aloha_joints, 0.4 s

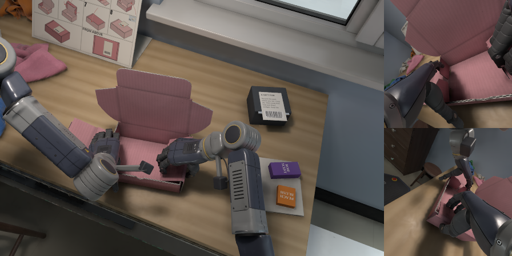R joints 36 52 -62 76 87 -91 -74, 470 -99 59, -3 10 -99, -23 97 11, 51, tips 15 17 124, 21 82 125, 4 84 126, -13 75 122, -28 75 109. L joints 9 89 -120 107 48 -94 139, 432 74 42, 10 7 -99, -85 -51 -12, 96, tips 15 31 112, 21 -124 112, 4 -123 114, -12 -124 110, -29 -120 89. Torso joints 529. Base. Camera 122 -223 807, 55 16 -82, 38 -92 8
[0.149, 1.556, -2.101, 1.861, 0.845, -1.636, 2.424, 1.00, 0.015, 0.031, 0.112, 0.021, -0.124, 0.112, 0.004, -0.123, 0.114, -0.012, -0.124, 0.110, -0.029, -0.120, 0.089, 0.633, 0.910, -1.083, 1.321, 1.527, -1.590, -1.286, 0.53, 0.015, 0.017, 0.124, 0.021, 0.082, 0.125, 0.004, 0.084, 0.126, -0.013, 0.075, 0.122, -0.028, 0.075, 0.109, 0.529, 0.000, 0.000, 0.000]

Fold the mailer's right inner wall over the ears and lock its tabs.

[0.150, 1.556, -2.100, 1.861, 0.845, -1.636, 2.424, 1.00, 0.015, 0.031, 0.111, 0.020, -0.125, 0.112, 0.005, -0.122, 0.115, -0.012, -0.124, 0.110, -0.029, -0.120, 0.089, 0.627, 0.909, -1.116, 1.325, 1.465, -1.576, -1.276, 0.40, 0.016, 0.024, 0.124, 0.021, 0.077, 0.125, 0.004, 0.079, 0.125, -0.012, 0.075, 0.122, -0.028, 0.077, 0.109, 0.529, 0.000, 0.000, 0.000]
